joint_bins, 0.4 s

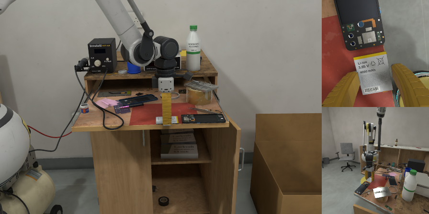R joints 15 60 150 0 89 30, 612 -151 758, 1 0 -100, -71 -70 -1, 62. Torso joints 133. Camera -131 -864 1212, 66 66 -37, 70 -72 -3

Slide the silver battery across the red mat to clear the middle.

133 126 132 128 128 123 141 128
